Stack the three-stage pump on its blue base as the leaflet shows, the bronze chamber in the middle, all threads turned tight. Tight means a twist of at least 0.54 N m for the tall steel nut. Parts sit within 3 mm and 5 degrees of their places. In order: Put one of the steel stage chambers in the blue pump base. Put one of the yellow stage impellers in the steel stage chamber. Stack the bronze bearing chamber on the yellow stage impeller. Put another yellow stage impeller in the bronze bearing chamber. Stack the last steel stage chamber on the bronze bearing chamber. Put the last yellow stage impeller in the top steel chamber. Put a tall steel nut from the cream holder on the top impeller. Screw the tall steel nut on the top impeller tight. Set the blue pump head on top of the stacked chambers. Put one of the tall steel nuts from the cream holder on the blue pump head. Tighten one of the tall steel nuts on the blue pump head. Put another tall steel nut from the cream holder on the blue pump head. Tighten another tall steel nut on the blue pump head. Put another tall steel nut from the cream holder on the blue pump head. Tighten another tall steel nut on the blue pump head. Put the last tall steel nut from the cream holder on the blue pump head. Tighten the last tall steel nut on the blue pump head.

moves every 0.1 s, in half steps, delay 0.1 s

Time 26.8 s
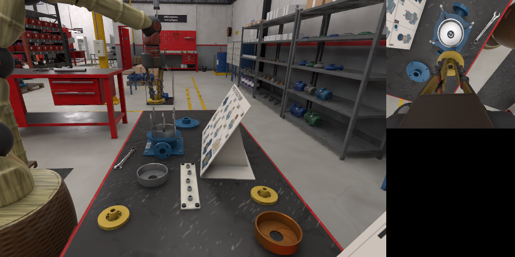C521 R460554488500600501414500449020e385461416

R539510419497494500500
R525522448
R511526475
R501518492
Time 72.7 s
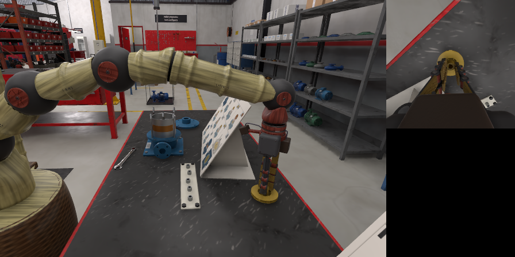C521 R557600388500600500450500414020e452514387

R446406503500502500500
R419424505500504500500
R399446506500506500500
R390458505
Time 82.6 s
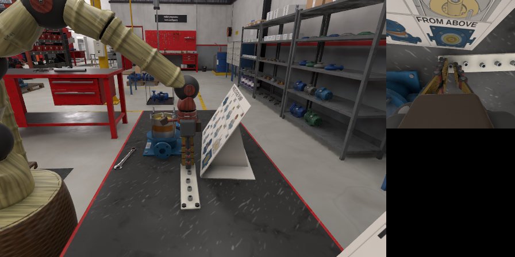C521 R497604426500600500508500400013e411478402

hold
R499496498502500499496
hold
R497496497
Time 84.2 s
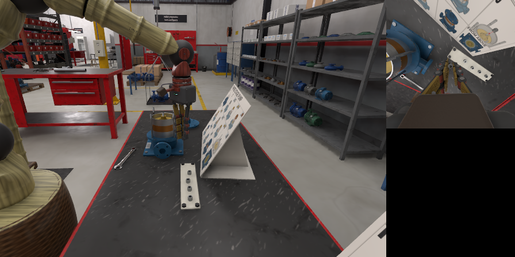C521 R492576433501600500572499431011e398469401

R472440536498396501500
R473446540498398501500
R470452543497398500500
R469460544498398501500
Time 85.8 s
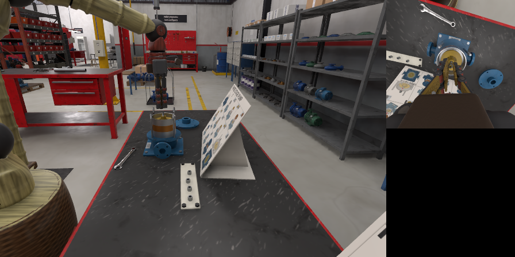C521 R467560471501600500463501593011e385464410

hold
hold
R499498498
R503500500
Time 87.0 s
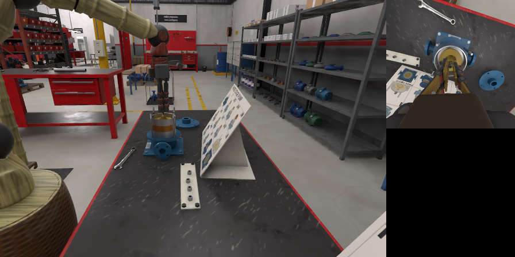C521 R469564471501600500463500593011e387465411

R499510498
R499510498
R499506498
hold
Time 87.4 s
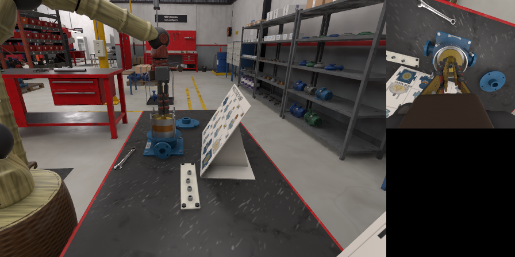C521 R469566471500600500463500593011e387466411

R499496498
hold
hold
hold
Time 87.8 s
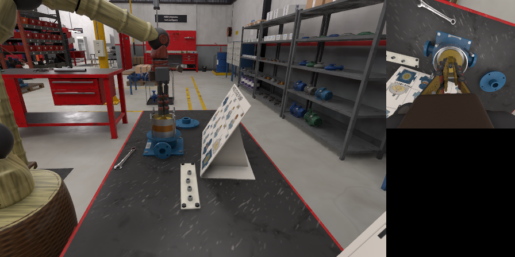C521 R469566471501600500463500593011e388466411

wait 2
R500496497502548499500
R502496496503596500500
R502498496503618500500
R502498496501620502500
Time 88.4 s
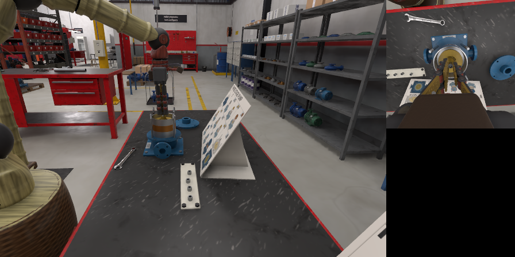C521 R469566471500600500506500600011e387466411

R500498497501622502500
R500498497503622500500
R499498496502620499500
R499498496500620500500
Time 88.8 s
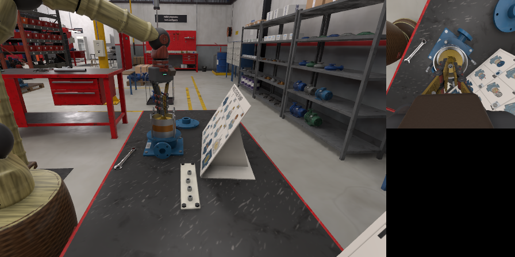C521 R469566471500600501581500559011e388466411

R499498496501622502500
R499498496503622500500
R497498497502620499500
R497498497500620500500
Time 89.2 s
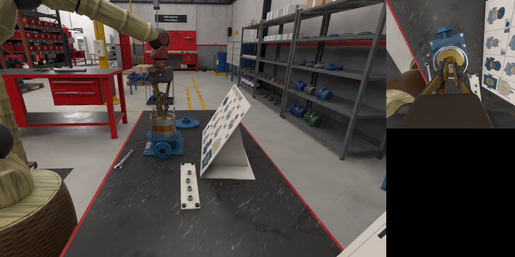C521 R469566471500600501597500476011e388466411

R497498497501622502500
R497496497503620500500
R497496497503620500500
R499496498503620500500
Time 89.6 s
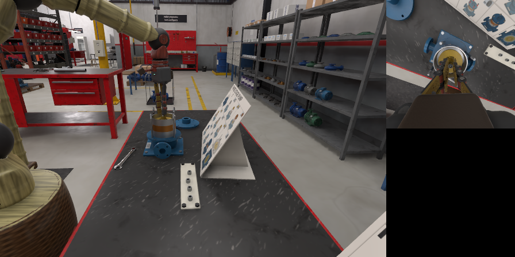C521 R469566471501600500543500410011e387466411

R497496500501620502500
R497496500503620500500
R497496500503620500500
R500496500503620500500
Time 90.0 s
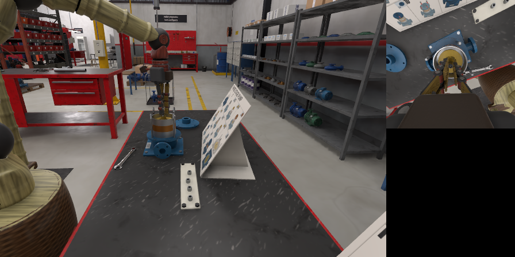C521 R469566471500600500458500409011e388466411

R500496500503620500500
R500496500503620500500
R500496500503618500500
R500496500503620500500
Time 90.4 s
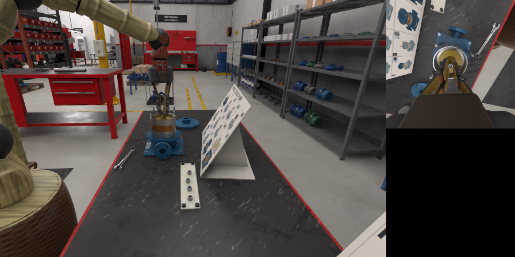C521 R469566471500600500404500474011e388466412

R502496499502620499500
R502496499502614499509
R502496499502580499500
R502496499502542499500
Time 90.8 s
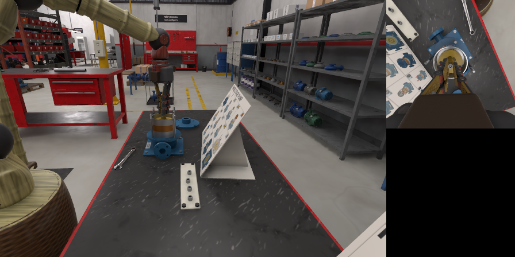C521 R469566471500600500415500553011e388466412

R502496499502508499500
R502496499502480499500
R499498498502440499500
R496496498499404498500
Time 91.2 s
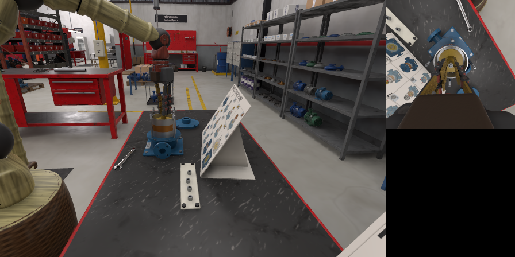C521 R469566472500600500415500552020e388466412

R495496497499386498500
R496496498499382498500
R497496497500382500500
R497496497500384500500
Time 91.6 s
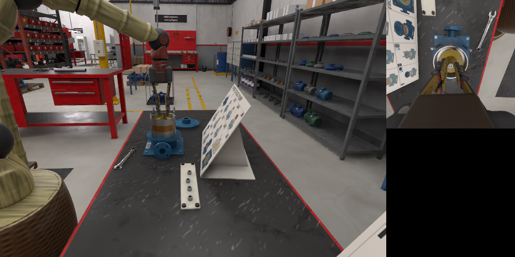C521 R469566472501600500404501473020e388466412

R499496496499384498500
R497496497499384498500
R497496497497382500500
R497498497497382500500
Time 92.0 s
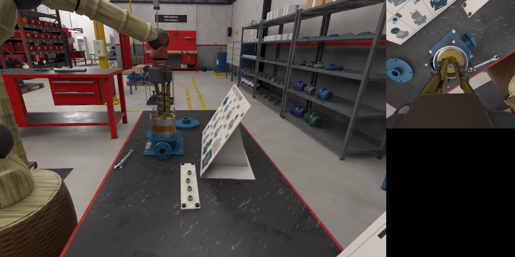C521 R469566471500600500456501410020e387466411

R499498498499384498500
R499496496500384500500
R499496496500384500500
R500496497499382498500
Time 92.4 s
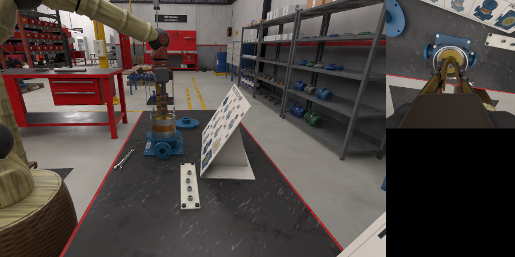C521 R469566471500600500539500408020e387466411

R499496498499382498500
R499496498499384498500
R499496498499384498500
R497496497499384498500
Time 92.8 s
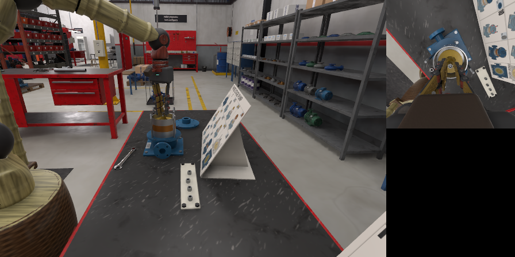C521 R469566471500600500595500469020e388466411

R497496497499382498500
R500496497499382498500
R499498498499384498500
R499498498497384500500
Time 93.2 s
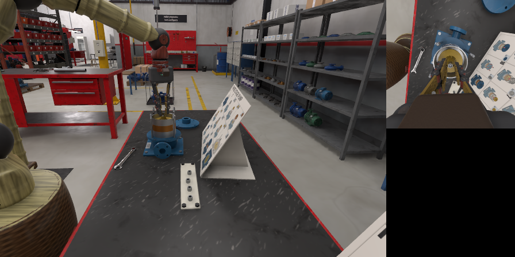C521 R469566471500600500586499552020e388466411

R499496498497384500500
R500496500499382498500
R499496498500382500500
R496496498500390500489
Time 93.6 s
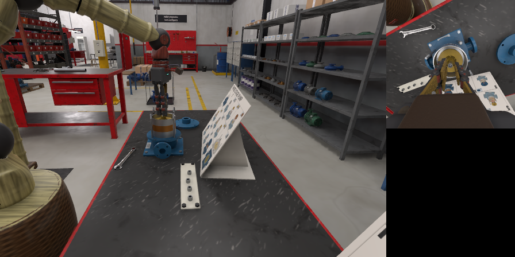C521 R469566471500600500517500599020e388466412

R499496498500422500500
R499496498500456500500
R499496498500482500500
hold
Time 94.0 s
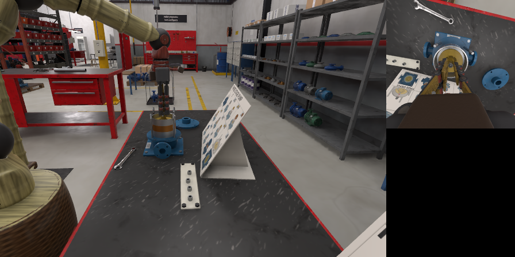C521 R469566472500600500468500595014e388466412

hold
hold
R497496497502500499496
R497496497502500499504
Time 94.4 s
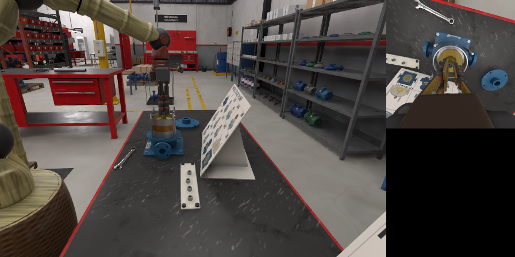C521 R469566472500600500468500595012e388466412

hold
hold
R499498496500548500500
R499498496500596500500
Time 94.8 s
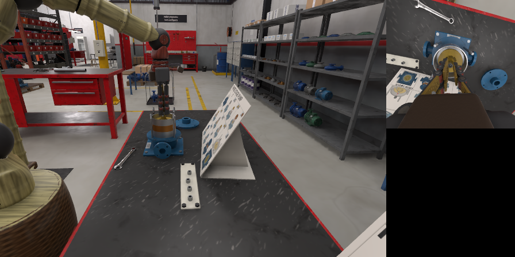C521 R469566471500600501471499596012e388466411

R499498496501618502500
R499498496501620502500
R497498497501620502500
R497496497501618502500
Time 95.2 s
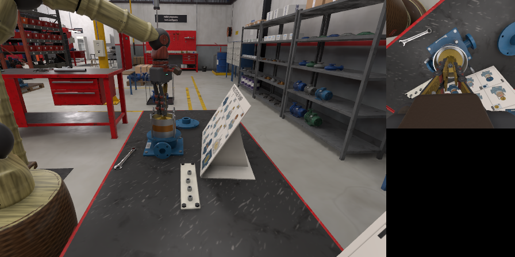C521 R469566471500600500561500579012e388466411

R497496497501618502500
R497496497501620502500
R497496497500620500500
R499496498502618499500
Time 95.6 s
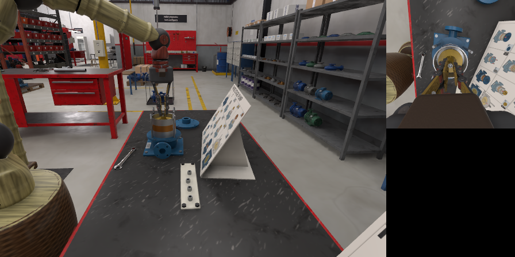C521 R469566471500600500600500504012e388466411

R499496498503618500500
R499496498503620500500
R499496498503620500500
R497496500503618500500
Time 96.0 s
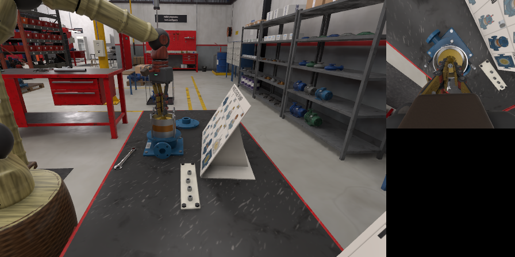C521 R469566471500600500575500434012e388466411

R499496498503618500500
R500496500503620500500
R500498500503620500500
R500498500503620500500
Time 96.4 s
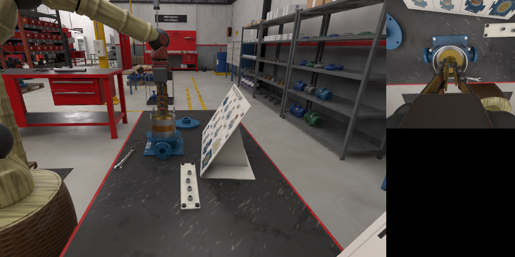C521 R469567471500600500498500400012e388466411

R500498500502618499500
R500496500502618499500
R500496500503620500500
R502496499503620500500
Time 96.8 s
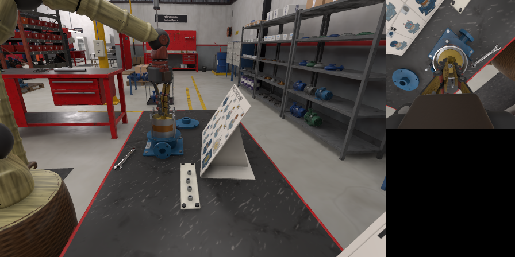C521 R468567471500600500423500437012e388466412

R502498499502618499500
R502498499502618499500
R502498499502620499500
R502498499502614499510
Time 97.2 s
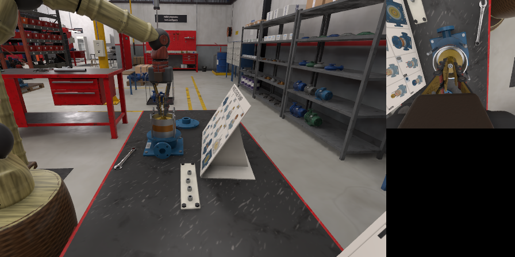C521 R469567471500600500402500518012e388466412

R500496497502580499508
R500496497502542499500
R500496497502508499500
R500496497500480500500
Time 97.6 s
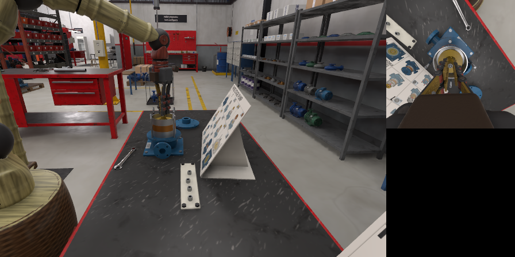C521 R469567471500600500422500563012e388466412

R500496497500440500500
R500496497499404498500
R500496497500384497500
R497498497499380498500
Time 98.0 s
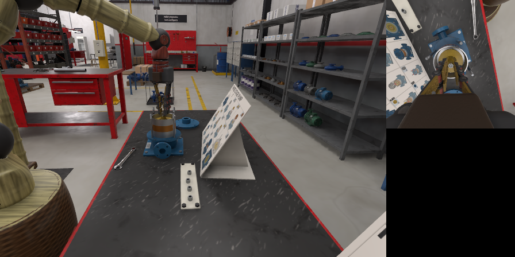C521 R469567472500600500402500519019e388466412

R495498497499382498500
R496496498499384498500
R497496497500384500500
R497496497498382501500
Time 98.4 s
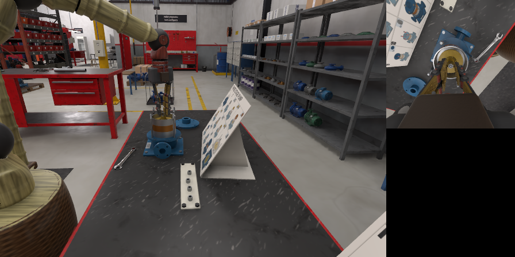C521 R469567471501600500422501438020e387465411

R497496497497382500500
R499496498499382498500
R497496497500384500500
R499496496500384500500
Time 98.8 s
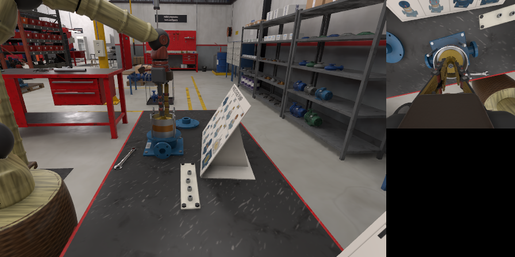C521 R469567471500600500497500400020e388465412

R499496496499384498500
R500496497499384498500
R499498498499382498500
R499498498499382498500
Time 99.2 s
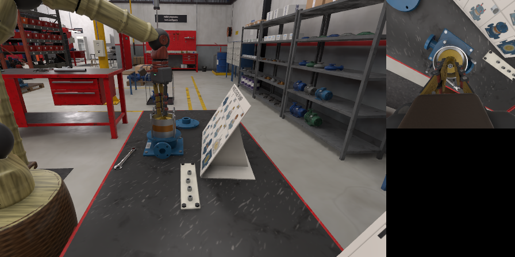C521 R469567471500600500573500431020e388465411

R497496497499384498500
R499496498499384498500
R500496497499384498500
R500496497497382500500
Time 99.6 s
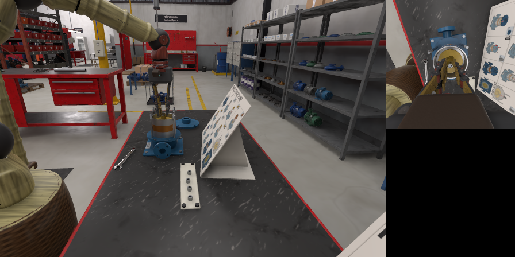C521 R469567471500600500598499520020e388465411

R499496498497382500500
R497496500500384500500
R499498498500384500500
R499496498499384498500
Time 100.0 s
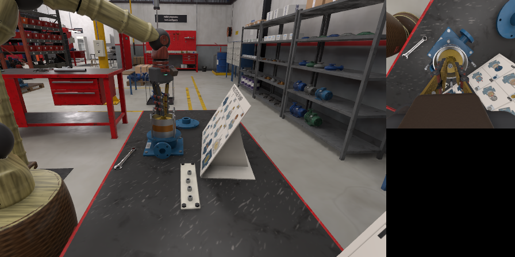C521 R469567471500600500558500581020e388466412

R499496498499382498500
R497496500499388498489
R497498497500422500500
R497498497500458500500
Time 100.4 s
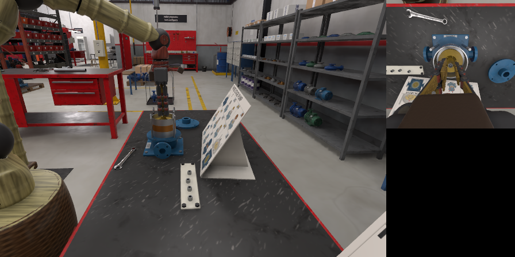C521 R469567471500600500481500598020e388466412

R497496497500482500500
R499496498
hold
hold
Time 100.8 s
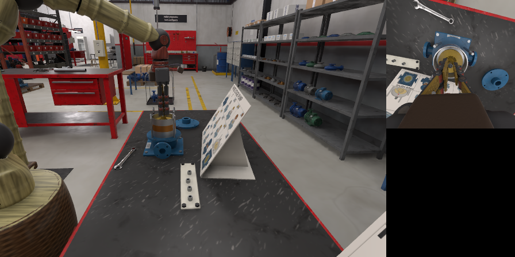C521 R469567472500600500469500595013e388466412

hold
R499496496500500500496
hold
hold
R499496496502550499500
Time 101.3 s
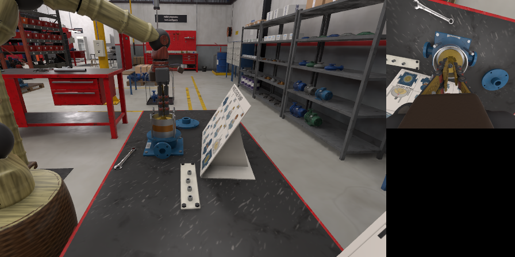C521 R469567472500600500469500595012e388466412

R499496496502598499500
R499496496501618502500
R499496496501620502500
R499496496501620502500
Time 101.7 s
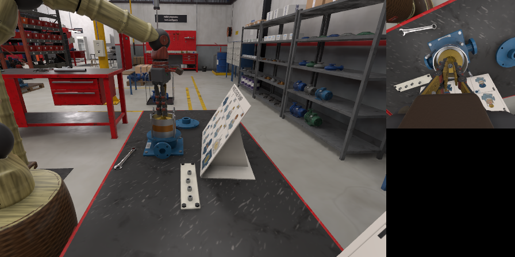C521 R469567471500600500533500594012e388466412

R499496496500620500500
R497496497500620500500
R497496497500620500500
R497496497503618500500
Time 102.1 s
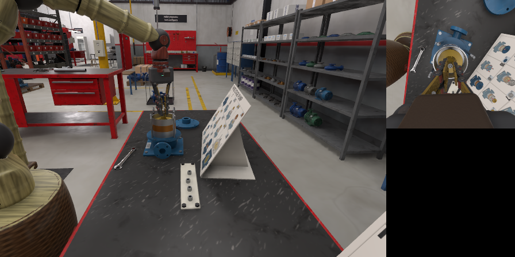C521 R469567471500600500594500535012e388466412

R497496497503618500500
R497496497503620500500
R497496497501620502500
R497496500501618502500
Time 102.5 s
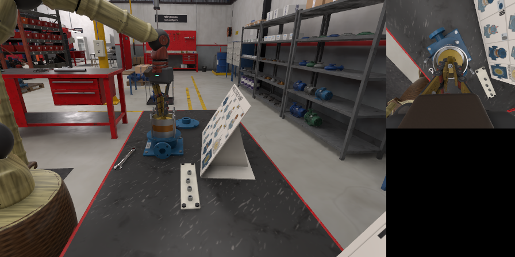C521 R469567471501600500587500451012e388465411

R497496500501618502500
R497496500503618500500
R497496500503618500500
R497496500503618500500
